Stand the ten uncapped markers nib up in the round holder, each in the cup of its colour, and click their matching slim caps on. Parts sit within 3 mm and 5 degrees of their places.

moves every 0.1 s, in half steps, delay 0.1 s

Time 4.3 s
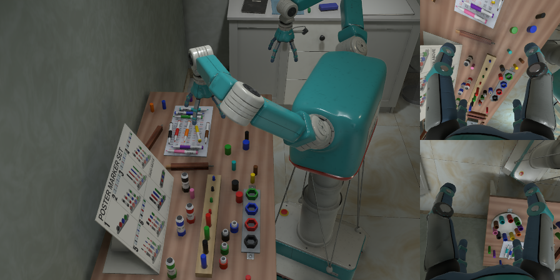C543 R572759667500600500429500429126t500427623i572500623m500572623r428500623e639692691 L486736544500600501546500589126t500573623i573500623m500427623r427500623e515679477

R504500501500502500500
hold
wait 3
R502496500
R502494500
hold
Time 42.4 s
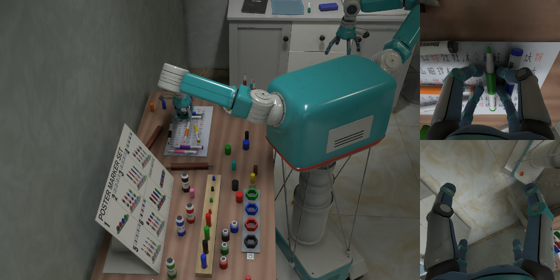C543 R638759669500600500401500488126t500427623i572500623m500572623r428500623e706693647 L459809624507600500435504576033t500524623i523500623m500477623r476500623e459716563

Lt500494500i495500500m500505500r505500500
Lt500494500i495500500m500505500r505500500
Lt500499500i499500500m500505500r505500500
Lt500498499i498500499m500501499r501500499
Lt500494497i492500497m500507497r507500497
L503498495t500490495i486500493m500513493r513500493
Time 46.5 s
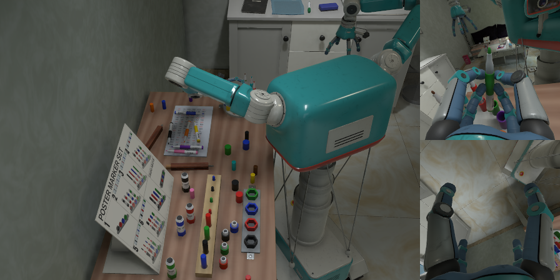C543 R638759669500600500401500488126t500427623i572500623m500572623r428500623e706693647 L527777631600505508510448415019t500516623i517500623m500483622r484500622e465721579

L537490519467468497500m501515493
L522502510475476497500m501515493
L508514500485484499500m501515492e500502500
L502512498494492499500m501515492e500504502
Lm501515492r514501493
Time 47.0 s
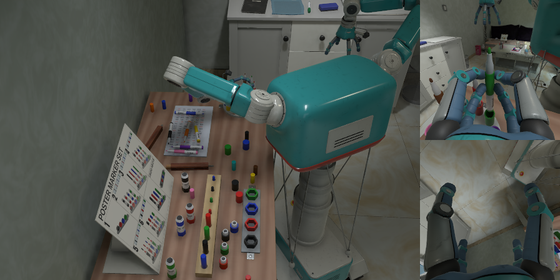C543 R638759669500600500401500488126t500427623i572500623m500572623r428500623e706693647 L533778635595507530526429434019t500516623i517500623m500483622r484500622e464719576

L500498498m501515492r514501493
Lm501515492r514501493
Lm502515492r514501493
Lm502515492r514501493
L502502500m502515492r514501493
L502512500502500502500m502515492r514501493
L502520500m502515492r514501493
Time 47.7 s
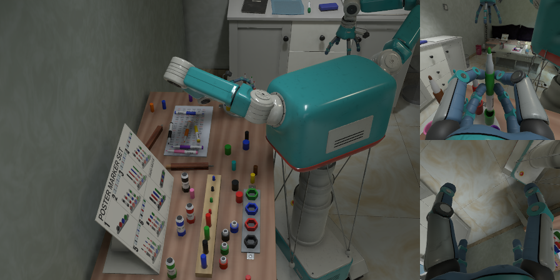C543 R638759669500600500401500488126t500427623i572500623m500572623r428500623e706693647 L533779635595507530526430434019t500516623i517500623m500483622r484500622e464719576

L500526498i484501491m502515492r514501493
L500530498i484501491m502515492r514501493
L502536498i484501492m502515493r514501493
L502534500i484501492m502515493r514501493
L502526500i484501492m502515492r514501493
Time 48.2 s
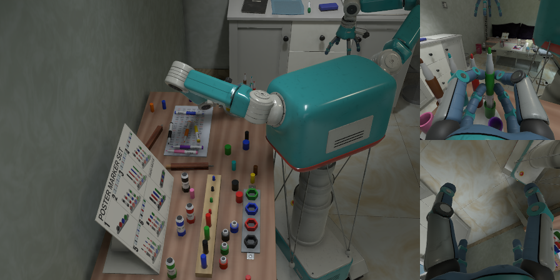C543 R638759669500600500401500488126t500427623i572500623m500572623r428500623e706693647 L533789635595507530526430433019t500516623i517500623m500483622r484500622e464727579

L500514498i484501492m502515492r514501493
L500504498i484501492m502515492r514501493
Lt500489494i484501492m502515493r514501493
Li484501492m502515493r514501493
Li484501492m502515493r514501493
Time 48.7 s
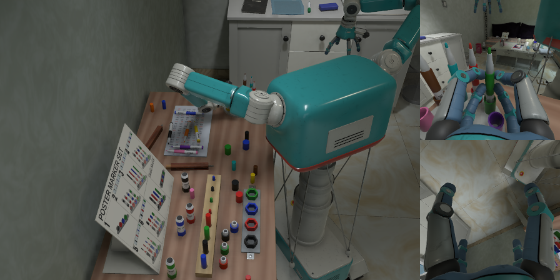C543 R638759669500600500401500488126t500427623i572500623m500572623r428500623e706693647 L533791635595507530526430433019t500516623i517500623m500483622r484500622e464729580

Lt500494498i492501497m501508497r507501497
L498496498t500500501i499500500m500501500r501500500
L493496497t500502500i501500500m500499500r499500500
L491494496t500502499i502500499m500498499r498500499
L484488493t500503499i503500499m500497499r497500499
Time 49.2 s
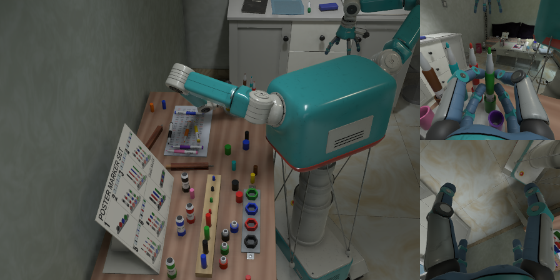C543 R638759669500600500401500488126t500427623i572500623m500572623r428500623e706693647 L532791634595507530526430433023t500518624i519500623m500481623r482500623e464728580

L476480491t500506500i505500500m500495500r495500500
L468478484504504501500t500505500
L465486477513512502500i502500501
L462494473521520502500i501500500
L461498469531530502500r499500500
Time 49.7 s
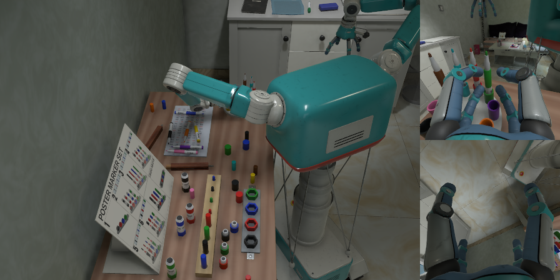C543 R638759669500600500401500488126t500427623i572500623m500572623r428500623e706693647 L523787630597506523521437426033t500524623i524500623m500477623r477500623e462726575

L461498467537536503500
L463498469538538505500
L463500469538540505500e510508520
L463500469539540502500e509508516
L463498469539538502500e500514500
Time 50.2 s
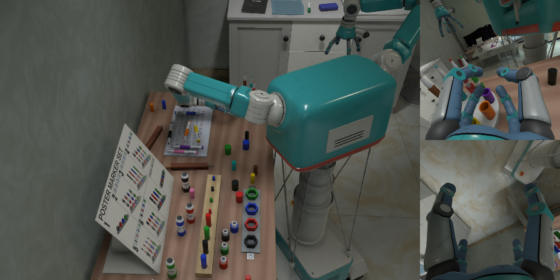C543 R638759669500600500401500488126t500427623i572500623m500572623r428500623e706692647 L513788620599508489492468406034t500524623i524500623m500477623r477500623e464729579

L463498467539538502500e497514496
L461498467538538505500
L463496469538538505500
L465498468540538504500
L465498466539538502500
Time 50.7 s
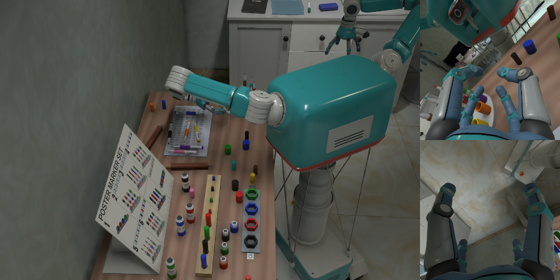C543 R638759669500600500401500488126t500427623i572500623m500572623r428500623e706693647 L503788612591519463462498407034t500524623i524500623m500477623r477500623e464730578

L463498467539540502500
L463498467540540504500
L465496466540538504500
L465496466538538505500
L465498466538538505500
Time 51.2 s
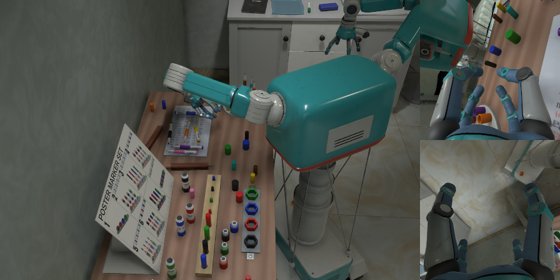C543 R638759669500600500401500488126t500427623i572500623m500572623r428500623e706693647 L492789601570542442429528435034t500524623i524500623m500477623r477500623e462723574

L465498466539538502500
L464498464539538502500
L464498464540538504500
L467498466538538505500
L467498466538538505500
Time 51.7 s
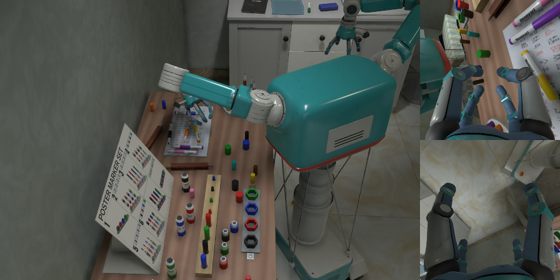C543 R638759669500600500401500488126t500427623i572500623m500572623r428500623e706693647 L481790592546566441412542477034t500524623i524500623m500477623r477500623e459716562

L464498464540538504500
L464498462540538504500
L464498462538538505500
L464498464537538503500
L464500464539538502500
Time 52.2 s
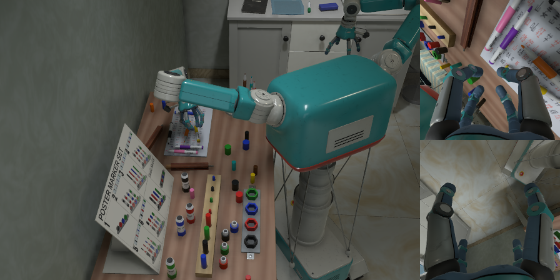C543 R638759669500600500401500488126t500427623i572500623m500572623r428500623e706693647 L471790583524587456411538525034t500524623i524500623m500477623r477500623e458712541

L464500462540538504500
L464498462538538505500
L464500464538538505500
L464502464537538503500
L464502462535536503500
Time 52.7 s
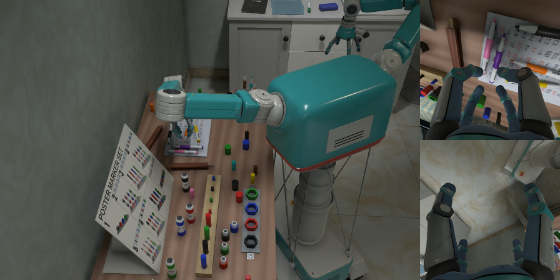C543 R638759669500600500401500488126t500427623i572500623m500572623r428500623e706693647 L461791575510598481424520562034t500524623i524500623m500477623r477500623e461712520

L469504468529528502500
L481508479521520502500
L492508489511512502500
hold
hold
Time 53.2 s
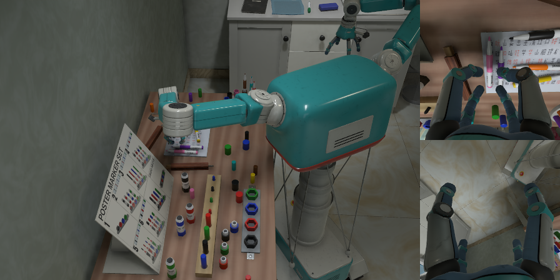C543 R638759669500600500401500488126t500427623i572500623m500572623r428500623e706693647 L455793569506600499438505578034t500524623i524500623m500477623r477500623e467714504

L500498500
hold
L500506498
L500522498
L499536496502500498500
L499544496
L499544496
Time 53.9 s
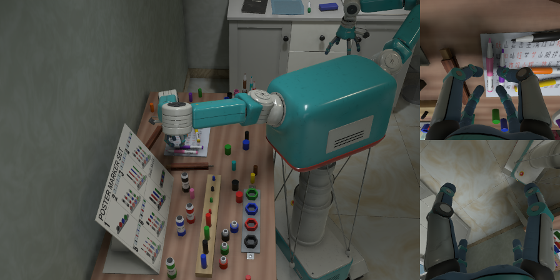C543 R638759669500600500401500488126t500427623i572500623m500572623r428500623e706693647 L455799569507600500438505578034t500524623i524500623m500477623r477500623e466714506

L500540498
L500532498500498500500
L499522496
L501512494
L501508494
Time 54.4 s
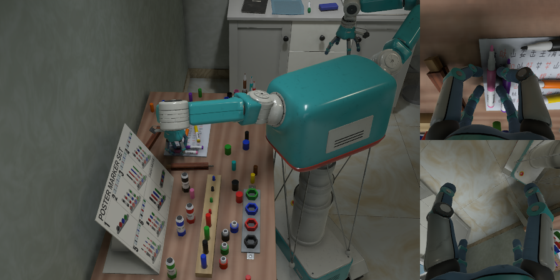C543 R638759669500600500401500488126t500427623i572500623m500572623r428500623e706693647 L455809568508600500438505578034t500524623i524500623m500477623r477500623e464714510

L499504496
L500502498
hold
hold
L502502500t500496500i496500500m500504500r504500500
L502504500
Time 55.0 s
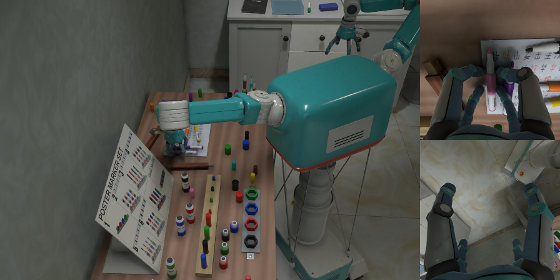C543 R638759669500600500401500488126t500427623i572500623m500572623r428500623e706693647 L454810568507600500437505578033t500523623i524500623m500477623r477500623e464714510

L502504498t500496500i495500500m500504500r504500500
Lt500496500i500500499m500505500r504500500
Li500500499r504500500
Lt500496500m500502500r502500500
L501502496m500499500r499500500
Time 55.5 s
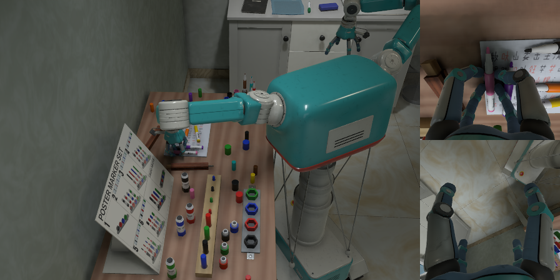C543 R638759669500600500401500488126t500427623i572500623m500572623r428500623e706693647 L454810568507600500438504578023t500518623i522500623m500482623r482500623e464714510

L501496496t500496501
L502482498t500498499i495500498m500508497r507500497
L502466502500502500500t500495496i489500495m500515493r514500494
L505454515506508501500t500491494i484500493m500520490r518500492
L511450533516516501500i487500495m500517492r515500493
